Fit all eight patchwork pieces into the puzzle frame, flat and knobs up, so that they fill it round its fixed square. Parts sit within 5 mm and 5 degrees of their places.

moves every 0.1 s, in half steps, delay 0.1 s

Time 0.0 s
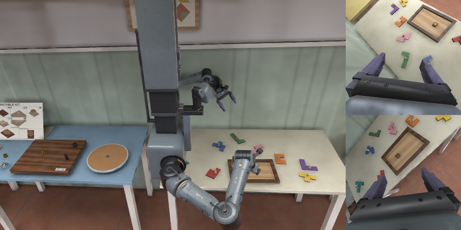C533 R589777524523578558578521441094e540738420 L587764664551577461418529451094e477728686

hold
L494490500500498500500
L482474502500496500500
L462456504500492500500
L442440508500486500500
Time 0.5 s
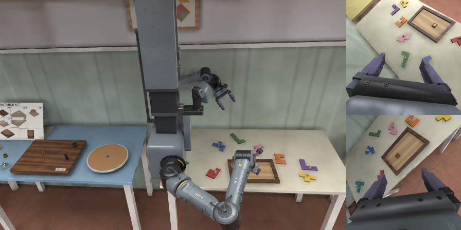C533 R589777524523578558578521441094e540738420 L584760664552577462419529449094e476727686

L424436511500482500500
L410446513500480500500
L410466511500480500500
L418484509500482502500
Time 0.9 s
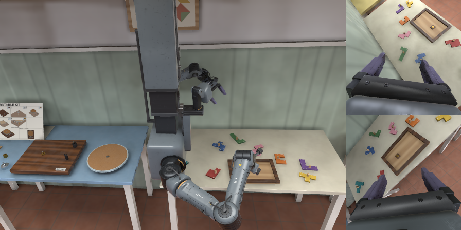C533 R589777524523578558578521441094e540738420 L566748666557577470427530438094e460725679

L438496508498488502500
L460500506498492500500
L480502502500496500500
hold
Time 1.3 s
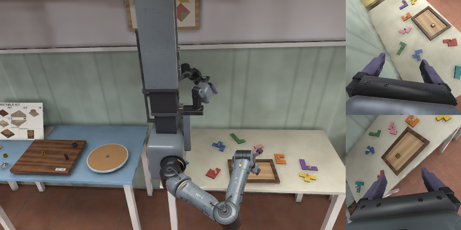C533 R589777524523578558578521441094e540738420 L554746668559576475433530432094e447727672

L500500500
hold
hold
R500498500 L500498500
R500490500e500490500 L500490500e498486498
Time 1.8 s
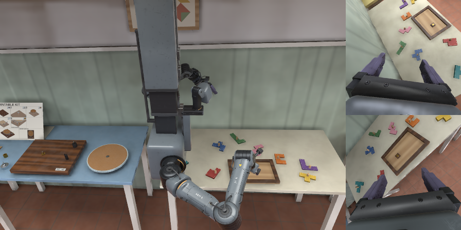C533 R589777524523578558578521441094e540738420 L554747668559577475433529432094e446727672

R500480500e500480500 L500480500e498476498
R500472500e500470500 L500472500e498470498
R500464500e500464500 L500464500e500464500
R500454500e500456500 L500454500e500456500
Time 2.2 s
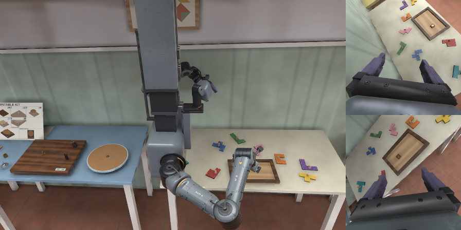C533 R589773524523578558578521441094e540734420 L554742668559577475433529432094e446723671

R500448500e500452502 L502448500e502452500
R500454500e500458502 L500454500e502456500
R500460500e500462500 L500460500e500462500
R500466500e500464500 L500464500e500464500
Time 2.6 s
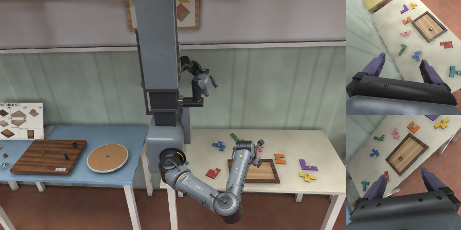C533 R589762524523578558578521440094e540724420 L554732668559577475433529432094e446713671

R500464500e500462500 L500462500e500464500
R500462500e500464500 L500462500e500464500
R500466500e500468500 L500468500e500466500
R500468500e500466500 L500468500e498466500
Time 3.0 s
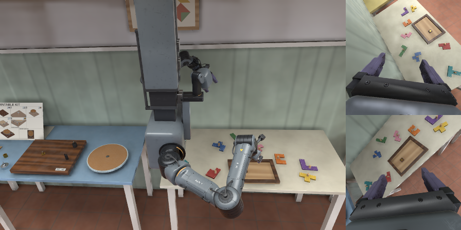C533 R589754524523578558578521440094e540716420 L554723668559577475433529432094e446704671

R500462500e500462500 L500462500e500462500
R500460500e500462500 L500460500e500462500
R500466500e500464500 L500466500e500466500
R500468500e500466500 L500468500e500466500
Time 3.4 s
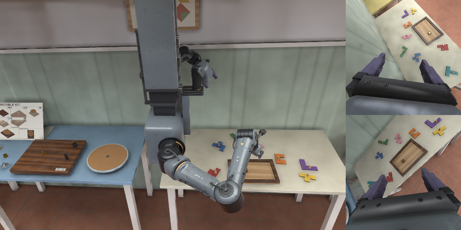C533 R589745524523578558578521441094e540708420 L554715668559577475433529432094e446696671

R500466500e500466500 L500466500e500466500
R500464500e500466500 L500466500e500466500
R500466500e500466500 L500466500e500466500
R500466500e500466500 L500466500e500466500
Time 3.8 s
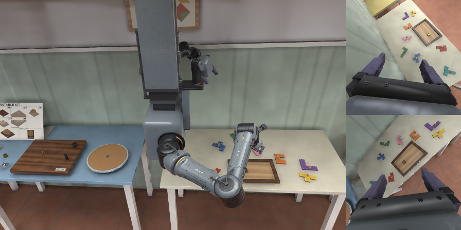C533 R589738524523578558578521441094e540700420 L554708668559577475433529432094e446689671

R500468500e500466500 L500466500e500466500
R500466500e500466500 L500466500e500466500
R500464500e500466500 L500466500e500466500
R500466500e500466500 L500466500e500466500
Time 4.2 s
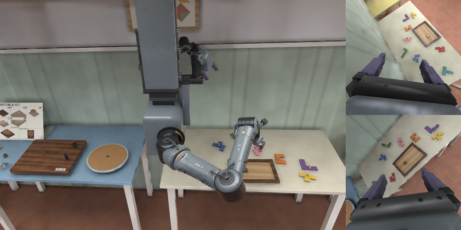C533 R589730524523578558578521441094e540693420 L554700668559577475433529432094e446681671

R500466500e500466500 L500466500e500466500
R500468500e500466500 L500468500e500466500
R500468500e500464500 L500466500e500466500
R500470500e500466500 L500468500e498468500
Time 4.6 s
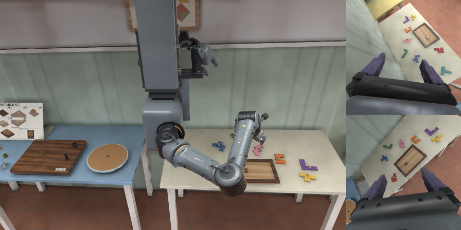C533 R589723524523578558578521441094e540685420 L554693668559577475433529432094e446674671

R500476500e500472498 L500476500e498472500
R500484500e500482498 L500486500e498482500
hold
hold
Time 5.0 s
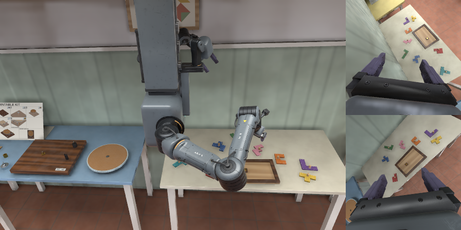C533 R589718524523578558578521441094e540679420 L554688668559577475433529432094e446668671

hold
R500498500
hold
B500500501
B500500506
B500500515
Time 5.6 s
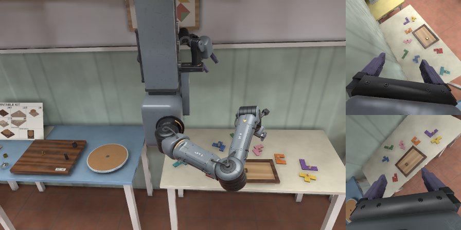C533 R589717524523578558578521441094e540679420 L554687668559577475433529432094e446668671

B500500524
B501500533
B501500542
B501499550
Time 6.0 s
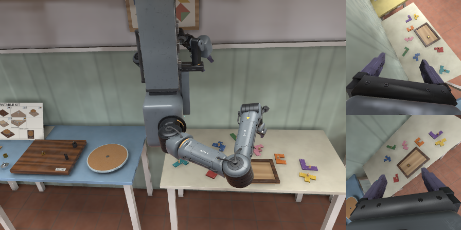C533 R590717532519578559582521446094e549679424 L545687673561577479438529427094e437668669

B500499556
B501500562
B501500568
B501499573
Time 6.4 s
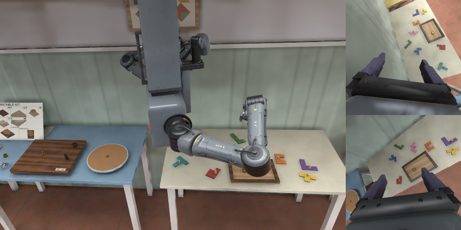C533 R591717551509578562590521461094e569679437 L523687682563577490451529418094e417668660

L500500500 B501499576
B501500578
B501500579
B501499579
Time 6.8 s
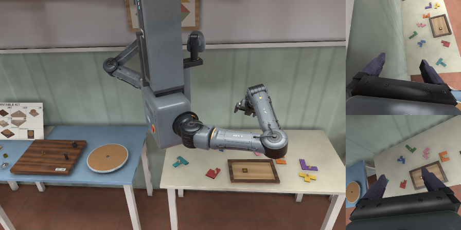C533 R587717576494578562596521483094e592679461 L490687688564577505472529409094e393668642

B501499578
B501499576
B501500574
B501500569
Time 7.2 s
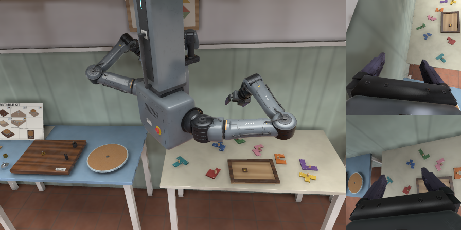C533 R577717601479578559598521506094e609679490 L456687686561577520495529405094e372668618

B501500564
B501499558
B501499551
B501500543
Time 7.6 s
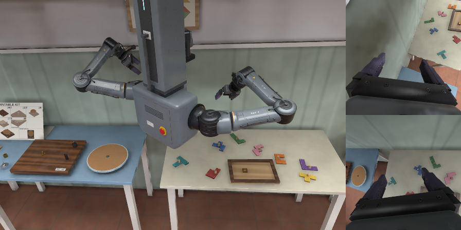C533 R564717619468578554594521526094e618679517 L429687678556577532514529405094e360668594

B500500535
B500500527
B500500518
B500500508
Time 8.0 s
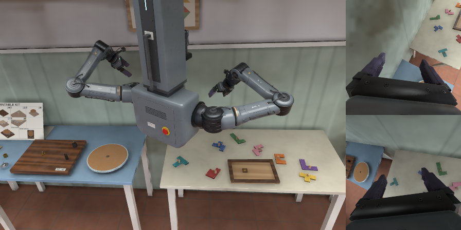C533 R555717628462578550591521536094e620679533 L414687672552577538524529408094e356668581

hold
hold
hold
hold
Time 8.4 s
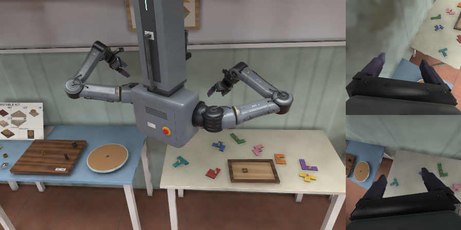C533 R554717629461578549590521537094e620679534 L412687671551577539526529408094e355668579

hold
R498506502500498500500
R494520506502496500500
R486538512502492500500
R480554514504488498500
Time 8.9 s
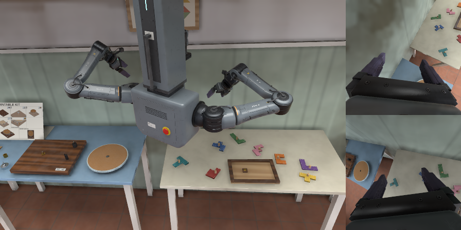C533 R553720630460578549589521540094e620680535 L412687671551577539526529408094e355668579

R474570516506486498500
R468588516506486498500
R458602512508484498500e490570524
R450612506508482498500e486582522
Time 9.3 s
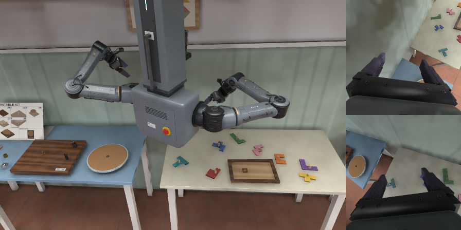C533 R546738634456577547585517550094e619689540 L412687671551577539526529408094e355668579

R442624500508480498500e482586518
R436630491510482498500e476590512
R428632479508482496500e472594506
R422632467508482494500e466596502
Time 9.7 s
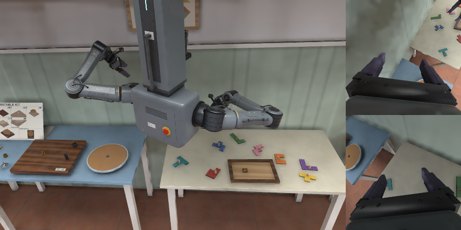C533 R533765633451575545577512563094e615707544 L412687671551577539526529408094e355668579

R418628459508484494500e462594494
R416622447506486494500e458590488
R416610441504486494500e454586482
R419598435502486492500e454578480
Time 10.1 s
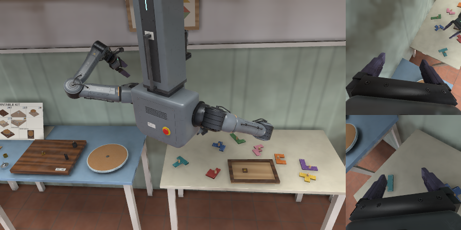C533 R515793623449575542569506572094e607728543 L412687671551577539526529408094e355668579

R423584433502488492500e456566478
R430570437502490494500e458558476
R440556440500490494500e462548478
R452542450500492494500e468538482
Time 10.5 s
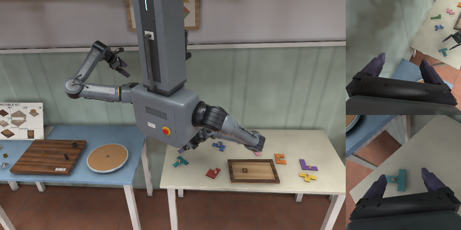C533 R498811609450577538562501579094e597743539 L412687671551577539526529408094e355668579

R464530462500494496500e476526486
R476518474e484516490
R490508488500498500500e492508494
hold
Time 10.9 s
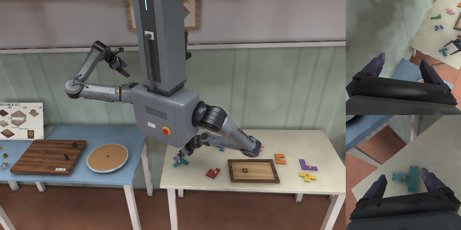C533 R491817601450579536559500581094e591750536 L412687671551577539526529408094e355668579

hold
hold
R498512502500500500460
R494524504500500500460
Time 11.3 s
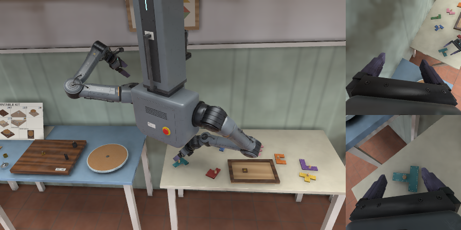C533 R491817601450579536558500581094e591750535 L412687671551577539526529408094e355668579

R490534504500500500460
R490538506
R492538504
R496534504500500500460
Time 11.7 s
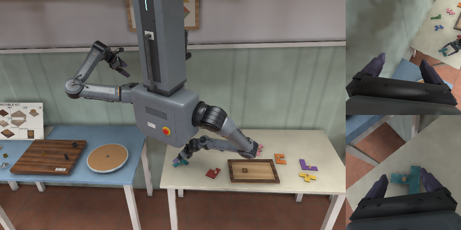C533 R489825602450579536558500581080e588752536 L412687671551577539526529408094e355668579

R496524502500500500463
R498516500
hold
hold
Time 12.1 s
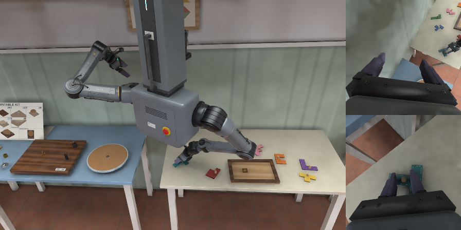C533 R489830602450579536558500581036e586754536 L412687671551577539526529408094e355668579

hold
R500500500500500500464
hold
hold
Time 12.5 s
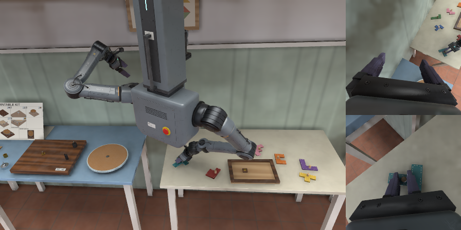C533 R489830602450579536558500581015e586754536 L412687671551577539526529408094e355668579

hold
hold
hold
R502486500
R504470500500502500500
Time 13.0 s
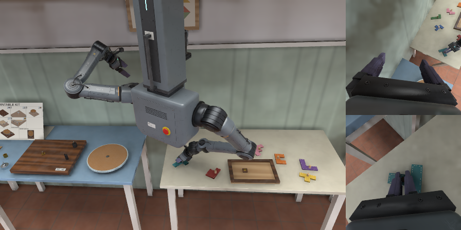C533 R489829602450579536558500581013e586754536 L412687671551577539526529408094e355668579

R512456500500506500500
R522448496500512500500
R540452490500522500500
R554464488500528500500
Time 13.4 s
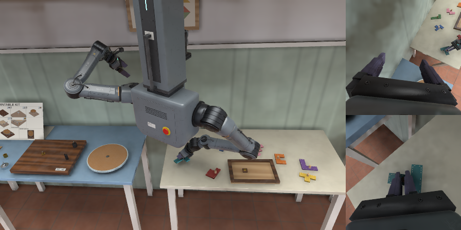C533 R492819602453579540564500577013e590752534 L412687671551577539526529408094e355668579

R564480485500532500500
R568494485500536500500
R568502483500538500500
R568502483500536500500
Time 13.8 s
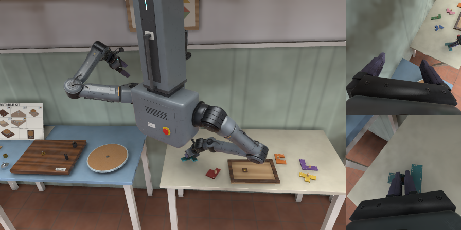C533 R507816599464579550581500558013e596748522 L412687671551577539526529408094e355668579

R570500483500536500500
R570500483500536498500
R568500483500536498500
R570500483502536500500
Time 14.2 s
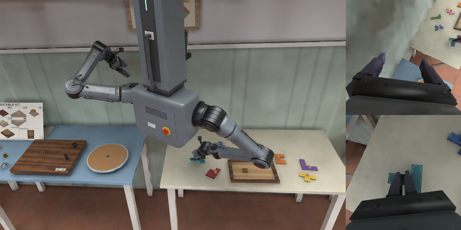C533 R522816595479579558594500534013e599745509 L412687671551577539526529408094e355668579

R572500481502538500500
R570500481500538500500
R568500481500536500500
R570500481500536498500
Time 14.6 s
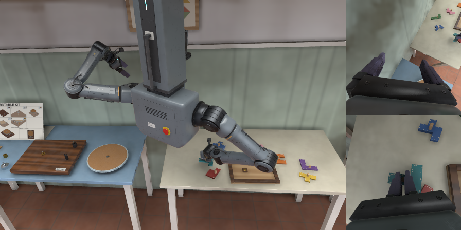C533 R538816591496579561600501506013e600741499 L412687671551577539526529408094e355668579

R570500479500536498500
R570502479500536500500
R572500481500536500500
R572500479500536498500
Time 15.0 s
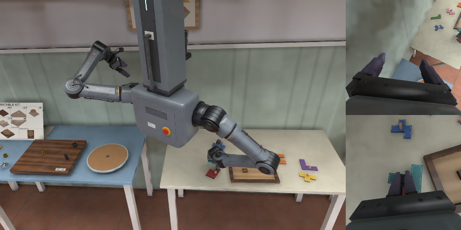C533 R553816586513579560598501478013e601738493 L412687671551577539526529408094e355668579

R570500479500536498500
R570502479500538500500
R570500479500538500500
R568500477500536498500
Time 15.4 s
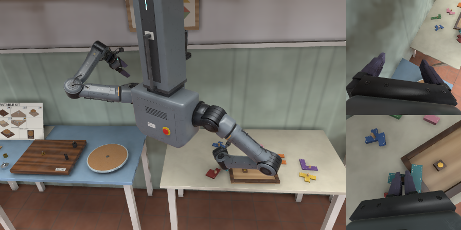C533 R569816581529579554588500452013e601736489 L412687671551577539526529408094e355668579

R570500475500536498500
R570500475500536500500
R570500477500536500500
R568500477500536500500
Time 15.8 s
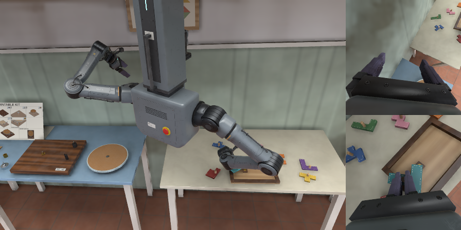C533 R584816576543579544571500430013e602734487 L412687671551577539526529408094e355668579

R568500477500536500500
R568500475498536500500
R568500475498536500500
R566498475500536500500
